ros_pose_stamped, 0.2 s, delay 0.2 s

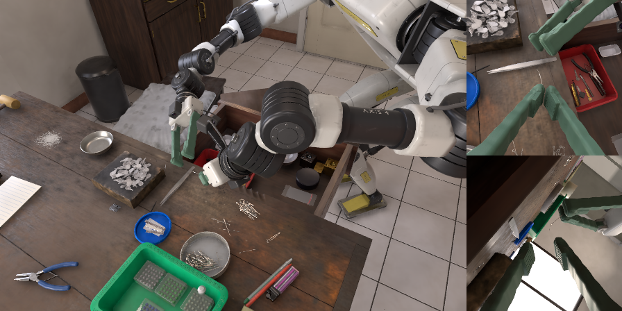R 809 299 199, 23 96 -16, -66 27 70, 30. L 762 378 194, 31 -55 -78, -91 -41 -7, 1. Camera 798 868 762, -14 -68 -72, -97 25 -5
right_pose: {position: {x: 0.8088, y: 0.2993, z: 0.1987}, orientation: {x: -0.207, y: 0.732, z: 0.566, w: 0.319}}
right_gripper: {position: 0.0300}
left_pose: {position: {x: 0.7619, y: 0.3785, z: 0.1944}, orientation: {x: 0.785, y: -0.523, z: 0.296, w: 0.151}}
left_gripper: {position: 0.0009}

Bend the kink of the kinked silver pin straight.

right_pose: {position: {x: 0.8164, y: 0.2971, z: 0.1990}, orientation: {x: -0.310, y: 0.724, z: 0.481, w: 0.385}}
right_gripper: {position: 0.0330}
left_pose: {position: {x: 0.7650, y: 0.3744, z: 0.2174}, orientation: {x: 0.785, y: -0.523, z: 0.296, w: 0.151}}
left_gripper: {position: 0.0000}
